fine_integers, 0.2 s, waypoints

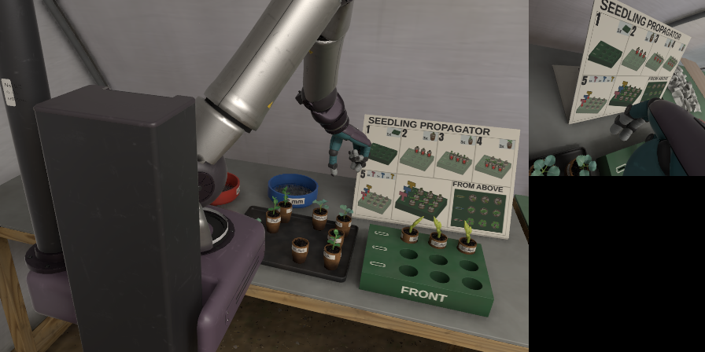R 540 -192 200, 0 0 -100, 72 -69 0, 53, tips 14 13 124, 24 80 126, 6 81 126, -10 40 66, -21 39 60. Base. Camera -483 -274 662, 86 25 -44, 29 -96 3
54022,-19183,19963,28865,12381,16,5252,1445,1297,12439,2359,8027,12562,594,8070,12551,-958,3992,6588,-2122,3936,5979,0,0,0

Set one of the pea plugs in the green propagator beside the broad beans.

54763,-10632,17896,29234,11495,1,5272,1452,1305,12441,2357,8038,12561,588,8118,12544,-962,3985,6579,-2105,3936,5991,-6,3,0
